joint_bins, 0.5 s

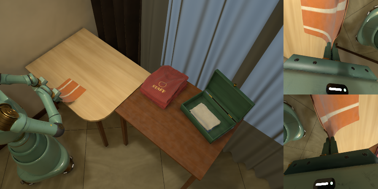R joints 34 25 -65 115 59 -118 18, 383 -81 121, 36 1 -93, 93 0 36, 3. L joints 25 19 -55 115 54 -123 11, 382 77 118, 35 0 -94, -94 0 -35, 3. Torso joints 418. Base. Camera 97 -1120 1615, 41 34 -84, 66 -75 2

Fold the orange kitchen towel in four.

149 115 146 95 200 101 127 1 149 111 151 96 205 81 141 0 128 128 128 128
